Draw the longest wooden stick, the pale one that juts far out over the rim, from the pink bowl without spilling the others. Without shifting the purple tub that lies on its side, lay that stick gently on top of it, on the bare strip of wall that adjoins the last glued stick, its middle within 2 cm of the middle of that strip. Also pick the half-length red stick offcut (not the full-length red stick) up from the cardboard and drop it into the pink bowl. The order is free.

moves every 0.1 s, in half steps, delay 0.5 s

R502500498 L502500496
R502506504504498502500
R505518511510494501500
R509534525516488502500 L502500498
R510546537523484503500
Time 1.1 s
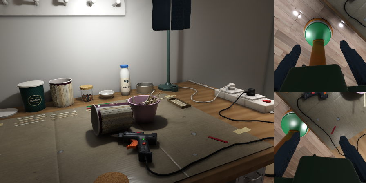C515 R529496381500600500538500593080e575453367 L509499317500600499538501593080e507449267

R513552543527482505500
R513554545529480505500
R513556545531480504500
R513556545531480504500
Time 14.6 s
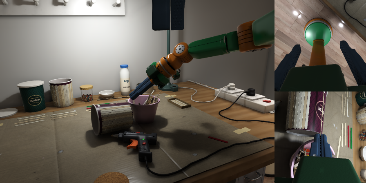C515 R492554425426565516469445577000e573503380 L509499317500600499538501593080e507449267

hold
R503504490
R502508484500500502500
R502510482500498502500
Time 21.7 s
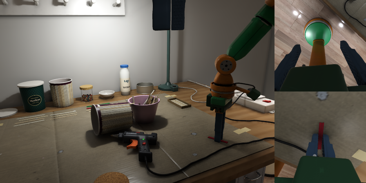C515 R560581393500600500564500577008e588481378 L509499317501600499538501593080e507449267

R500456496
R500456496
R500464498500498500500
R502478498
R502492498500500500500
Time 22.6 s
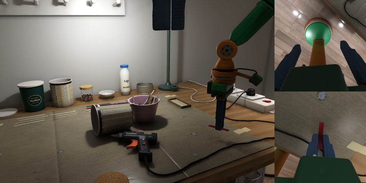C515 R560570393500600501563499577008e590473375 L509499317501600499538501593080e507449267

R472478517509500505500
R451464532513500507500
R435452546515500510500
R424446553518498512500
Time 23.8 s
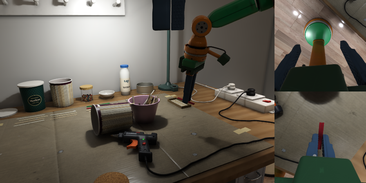C515 R536552410490597521564490576008e587477377 L509499317500600499538501593080e507449267

R418514554521498510500
R433536546519498508500
R454550534515500506500
R472554521
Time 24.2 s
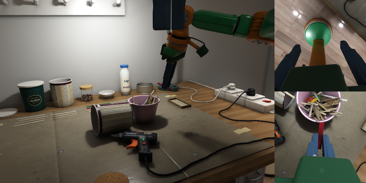C515 R521543422482593532565487575008e579499380 L509499317500600499538501593080e507449267

R485548512
R493538505504498502516
R496522498
hold
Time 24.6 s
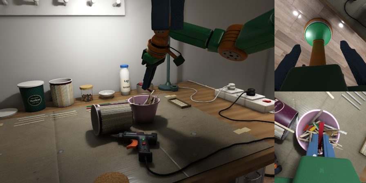C515 R505548432477588542566482573008e562507379 L508499317500600499538501593080e507449267

R502498496500500500500
R502494496
R503478494
R505458489
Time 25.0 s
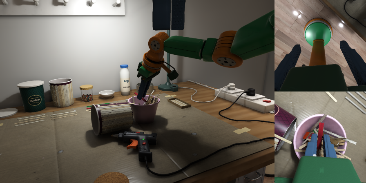C515 R502558435476586545566481573022e557510377 L509499317500600499538501593080e507449267

R508438485
R511428477500500500540
R520430461500500500540
R530442444498500500540
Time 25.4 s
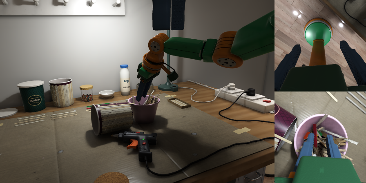C515 R502557435476586545566481573024e557511377 L509499317501600499538501593080e507449267

R536460431498500500523
R540474427
R535484437
R525490453
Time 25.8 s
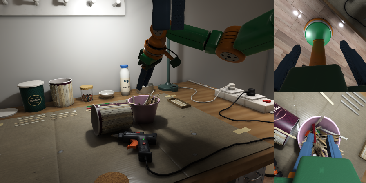C515 R504544431476586545566481572036e560508379 L509499317501600499538501593080e507449267

R513496474496500496500
hold
hold
hold
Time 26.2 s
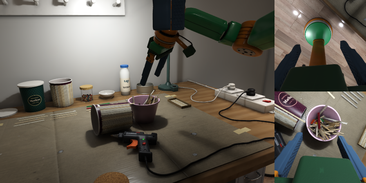C515 R511536418475585546566480572070e571505380 L509499317501600499538501593080e507449267

hold
hold
hold
hold
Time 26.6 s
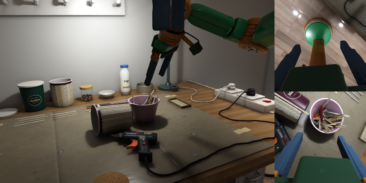C515 R513535414476586545566480572070e574503380 L509499317501600499538501593080e507449267

R502500500
hold
R504498498500500502500
hold
hold
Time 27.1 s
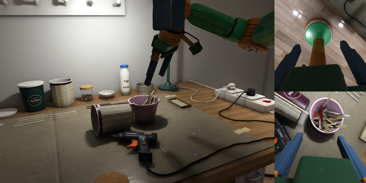C515 R513535414476586545566480573070e574503380 L509499317500600499538501593080e507449267

hold
hold
hold
hold
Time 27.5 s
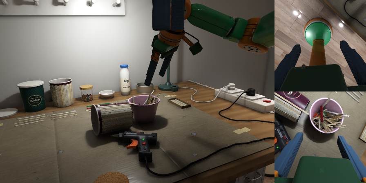C515 R513535414476586545566481572070e575503380 L509499317501600499538501593080e507449267

hold
hold
hold
hold
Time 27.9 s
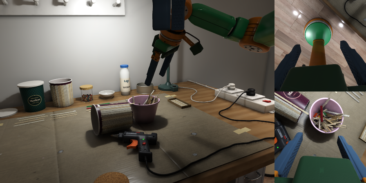C515 R514535414476586545566481573070e575502380 L509499317501600499538501593080e507449267

hold
hold
hold
hold
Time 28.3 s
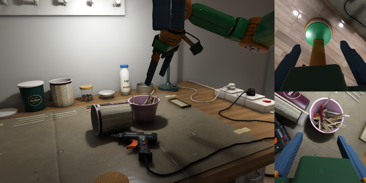C515 R514535414476586545566481573070e575502380 L509499317501600499538501593080e507449267

done
